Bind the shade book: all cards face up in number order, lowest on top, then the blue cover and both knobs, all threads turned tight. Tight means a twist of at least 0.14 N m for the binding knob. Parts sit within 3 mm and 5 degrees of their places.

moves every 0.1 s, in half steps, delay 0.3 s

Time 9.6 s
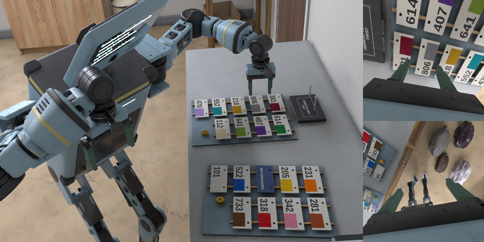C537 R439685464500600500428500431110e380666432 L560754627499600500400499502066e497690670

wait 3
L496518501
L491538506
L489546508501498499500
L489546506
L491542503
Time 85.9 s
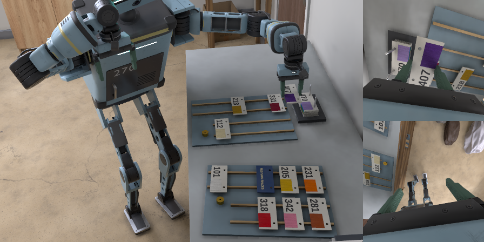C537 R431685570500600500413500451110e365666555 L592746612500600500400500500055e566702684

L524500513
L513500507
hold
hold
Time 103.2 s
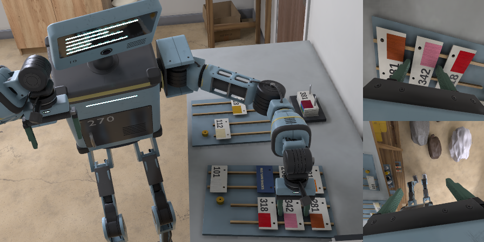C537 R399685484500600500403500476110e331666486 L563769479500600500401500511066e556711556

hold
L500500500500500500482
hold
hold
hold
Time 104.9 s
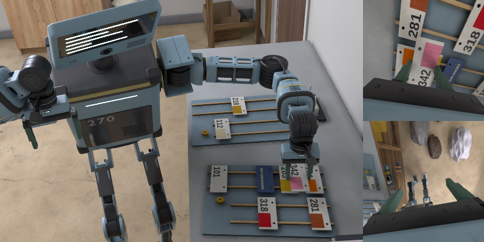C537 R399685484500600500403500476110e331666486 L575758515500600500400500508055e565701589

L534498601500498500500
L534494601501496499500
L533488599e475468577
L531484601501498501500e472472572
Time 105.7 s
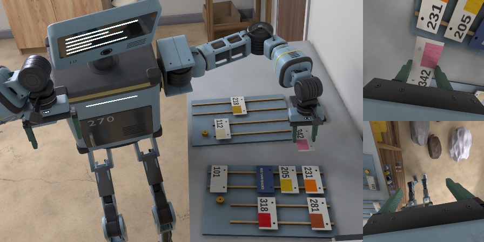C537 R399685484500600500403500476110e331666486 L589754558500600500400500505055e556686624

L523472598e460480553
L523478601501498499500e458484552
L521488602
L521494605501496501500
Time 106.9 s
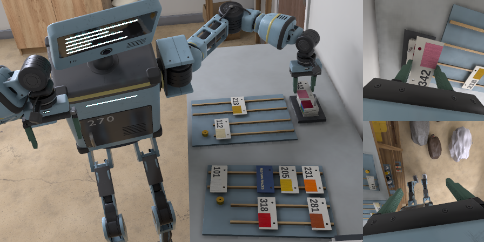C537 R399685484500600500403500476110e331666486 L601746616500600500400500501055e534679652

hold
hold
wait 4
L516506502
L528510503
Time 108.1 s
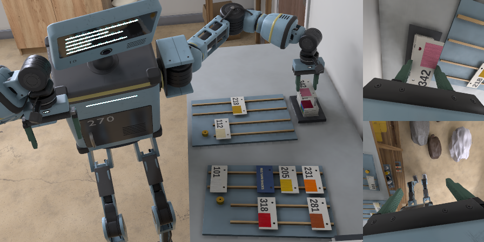C537 R399685484500600500403500476110e331666486 L606748618500600501400500501055e537680650

L500516500
L500518500
L500518500
L500518500
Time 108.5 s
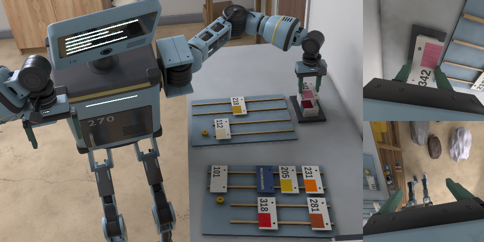C537 R399685484500600500403500476110e331666486 L607751618500600501400500501055e538681649

L500522500
L500526500
L500524500
L500520500
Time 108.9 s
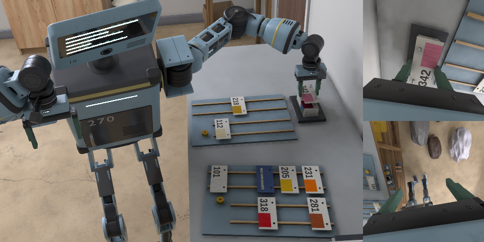C537 R399685484500600500403500476110e331666486 L607755618500600501400500501055e538683649

L500512500
hold
hold
hold
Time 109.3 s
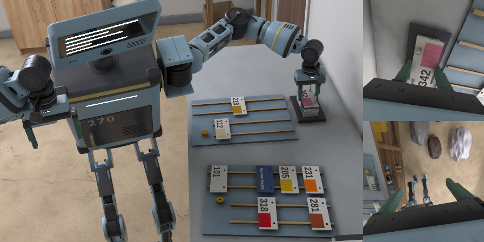C537 R399685484500600500403500476110e331666486 L607760618500600501400500501055e539684648

L500500500499500501511
hold
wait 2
L499482499
L497450494
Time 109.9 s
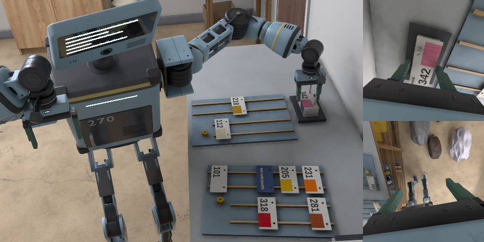C537 R399685484500600500403500476110e331666486 L607760618500600500400500501066e539684648

L492432474500502500500
L484436443e499480496
L476458415500502500500e511490486
L471486399e520494478
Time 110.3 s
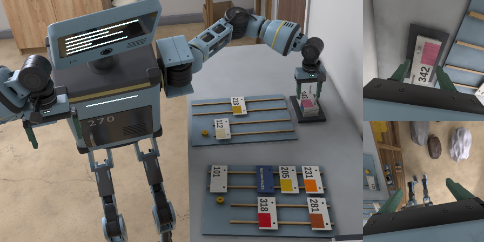C537 R399685484500600500403500476110e331666486 L606753617500600500400500501066e538681649

L470504392500502500500e529500469
L470510392e534506464
L469512394500502500500e537508458
L469512391499504501500e539514454
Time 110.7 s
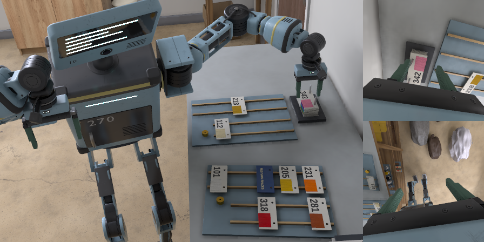C537 R399685484500600500403500476110e331666486 L600746595500600500400500503066e542679644

L470512392e540518450
L469510394500502500500e540520444
L469512394500502500500e539524440
L467512392
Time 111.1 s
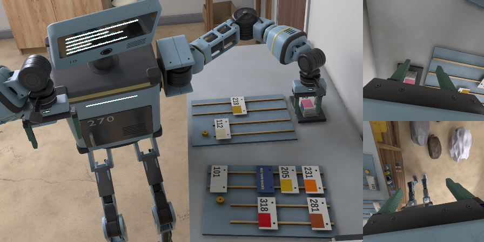C537 R399685484500600500403500476110e331666486 L594748572500600500400500505066e550682634

L464510395500502500500
L459512398
L452512399499502501500
L447512400499502501500
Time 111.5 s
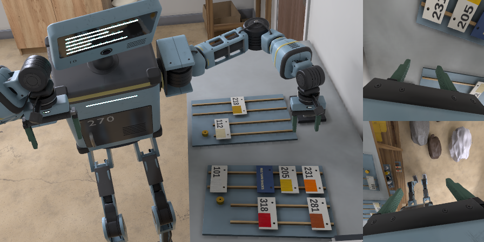C537 R399685484500600500403500476110e331666486 L586751549500600501400500506066e559688620

L445512403
L440510405499502499500
L437510407499504499500
L436510409
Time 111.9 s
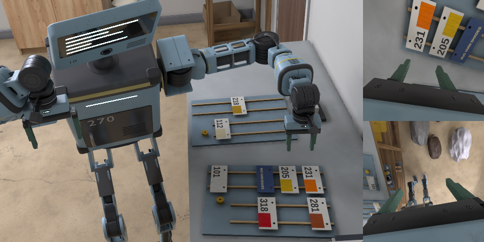C537 R399685484500600500403500476110e331666486 L577753530499600500400499507066e564695603

L436512409500502500500e497528408
L437512407
L437510407500502500500
L437512410
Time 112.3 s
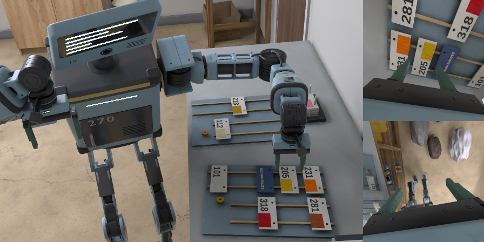C537 R399685484500600500403500476110e331666486 L562756507500600500400500509066e564703584

L443510419499502501500
L455508437
L468506456499502499500
L482504473499502499500
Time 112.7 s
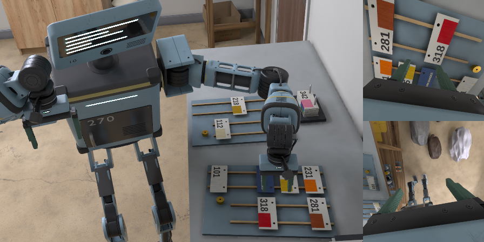C537 R399685483500600500403500476110e331666486 L549758488500600500401500510066e560708564

L492502486
hold
hold
hold
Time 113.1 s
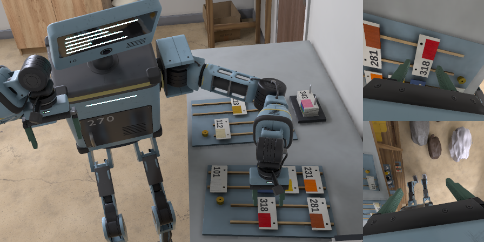C537 R399685484500600500403500476110e331666486 L544759481500600500401500511066e557710557

hold
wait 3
L500520500
L501538501
L501544501
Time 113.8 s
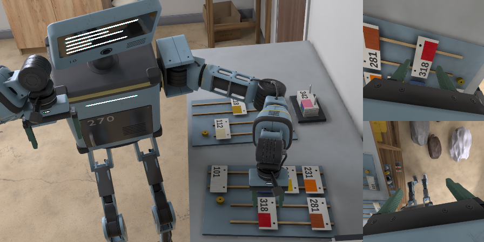C537 R399685484500600500403500476110e331666486 L544759481500600500401500511066e557710557

L500536500
L499528501e500504500
L500520500
hold
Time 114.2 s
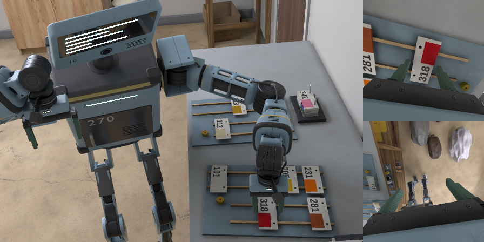C537 R399685484500600500403500476110e331666486 L544768481500600500401500511066e557713557

L500504500
hold
hold
L500500500500500500482
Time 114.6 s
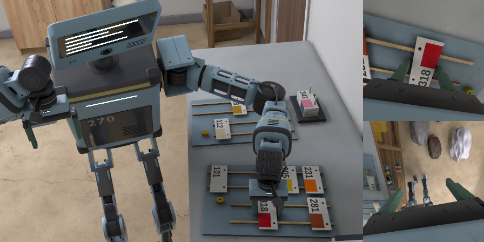C537 R399685484500600500403500476110e331666486 L544770481500600500401500511066e557713557

hold
hold
hold
L500494500
L501468501500500500492
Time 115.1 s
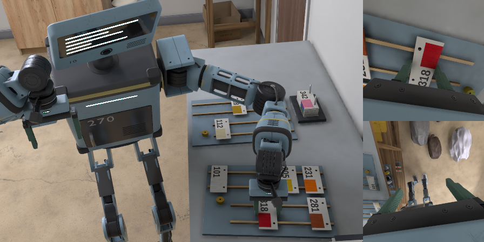C537 R399685484500600500403500476110e331666486 L544770481500600500401500511055e557713557

L510442507500498500500
L536446529
L563464550501498501500
L578480563501498501500
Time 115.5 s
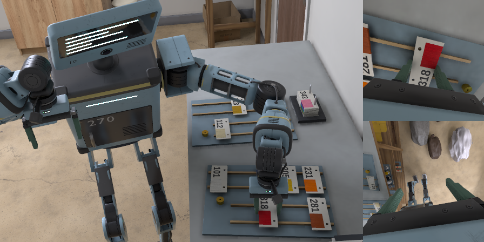C537 R399685483500600500403500476110e331666486 L545763482500600500401500511055e557711558

L583486567500498500500
L583488570500498500500
L578488572
L574488576501498499500
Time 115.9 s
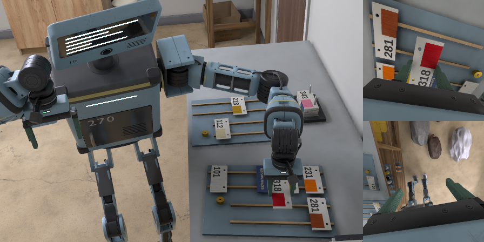C537 R399685484500600500403500476110e331666486 L562757496500600500400500509055e562707571

L570488580501498499500
L567486583500498500500
L564486586500498500500
L561488588500498500500
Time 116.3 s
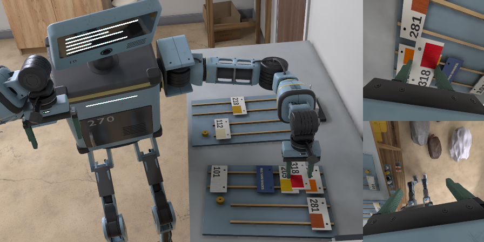C537 R399685484500600500403500476110e331666486 L578755513500600500400500508055e565702586

L555488591500498500500
L550488594500496500500
L546488595e486472569
L541486597
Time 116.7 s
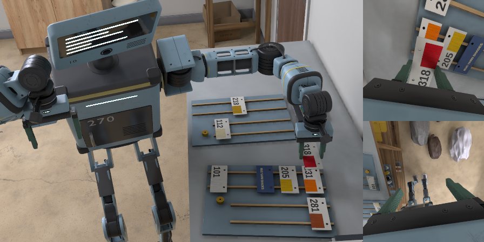C537 R399685484500600500403500476110e331666486 L590752530500600500400500507055e564696602

L538486599500498500500
L531488601
L527488602501498499500
L523486604501498499500
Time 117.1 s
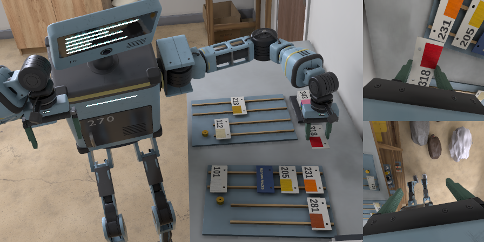C537 R399685484500600500403500476110e331666486 L599749551500600500400500505055e560689617

L517488606
L509492606500498500500e461482560
L500496606e458488560
L496498605500498500500
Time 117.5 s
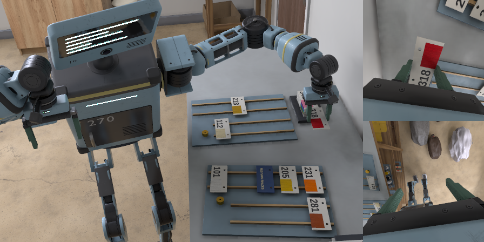C537 R399685484500600500403500476110e331666486 L604747573500600500400500504055e553683630

L495500606
L492502606501498501500
L492502603501496501500
L493502585
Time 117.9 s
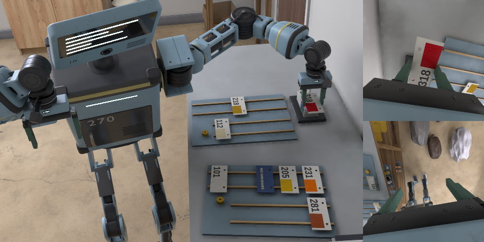C537 R399685484500600500403500476110e331666486 L603746596500600500400500502055e543680643

L495500561
L498500538
L498500521e490506510
L498500510
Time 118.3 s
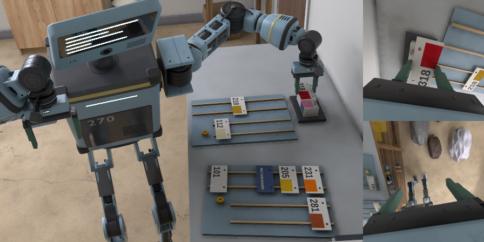C537 R399685484500600500403500476110e331666486 L601747616500600500400500500055e535678651

L500500503
hold
hold
hold
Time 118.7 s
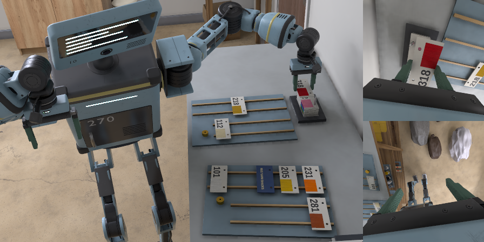C537 R399685484500600500403500476110e331666486 L601747618499600500400499501055e534679652

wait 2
L514504500
L528508500
L527508499
L518508499
L508512500
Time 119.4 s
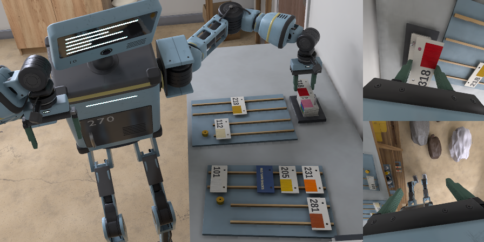C537 R398685484500600500403500476110e331666486 L604748618499600500400499500055e536680650

L503514500
L500516500
L500518500
L500518500
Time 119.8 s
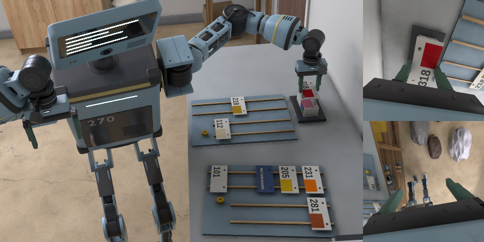C537 R399685484500600500403500476110e331666486 L607750618499600500400499500055e538681649

L499518501
L500522500
L500524500
L500522500
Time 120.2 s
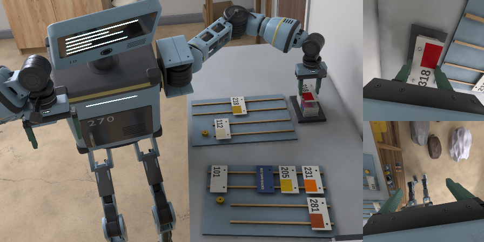C537 R399685484500600500403500476110e331666486 L607754618499600500400499500055e538682648

L500516500
hold
hold
hold
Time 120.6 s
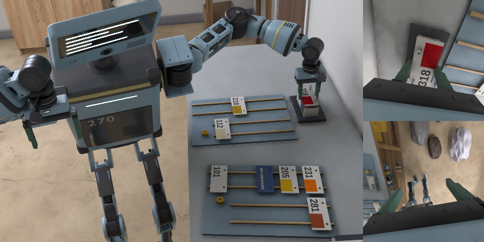C537 R399685484500600500403500476110e331666486 L607758618499600500400499500055e539684648

L500500500500500500511
hold
hold
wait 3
L500496500
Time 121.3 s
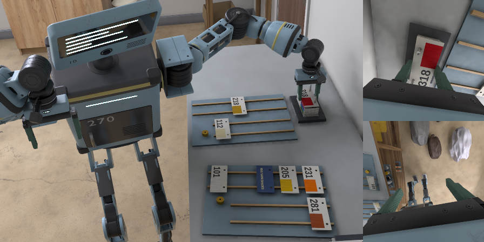C537 R399685484500600500403500476110e331666486 L607759618499600500400499500058e539684648

L500468494
L500438483
L498436452500502500500
L497452419500504500500
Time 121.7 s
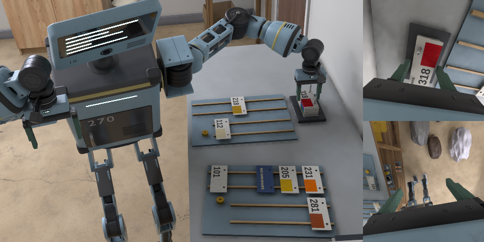C537 R399685484500600500403500476110e331666486 L607756617499600500400499501066e539683648

L500478397e533502465
L498500390500502500500e542512457
L496510387e542512451
L494512388500502500500e543514444
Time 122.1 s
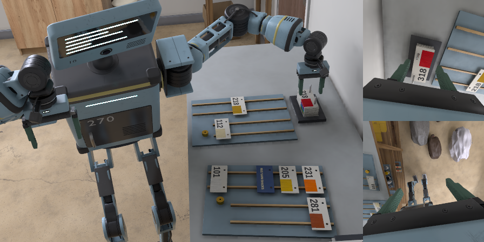C537 R398685484500600500403500476110e331666486 L606745602500600500400500502066e543680643

L491512385e542520443
L490512387499502499500e539526442
L486512388e536526440
L482512389500502500500
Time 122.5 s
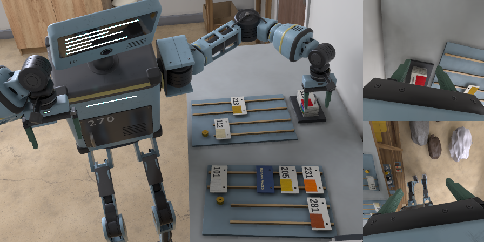C537 R399685484500600500403500476110e331666486 L606747580500600501400500504066e552683632

L477512391499504501500
L474514391
L473512392500502500500
L472512391
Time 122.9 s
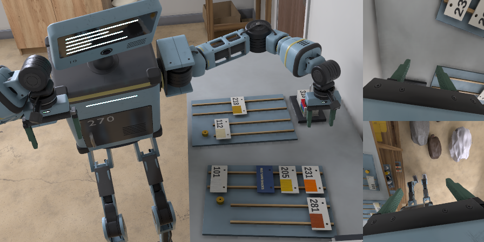C537 R399685484500600500403500476110e331666486 L601750553500600500400500506066e560689617

L473512389500502500500
L473512389499504499500
L473512392
L473512392500502500500
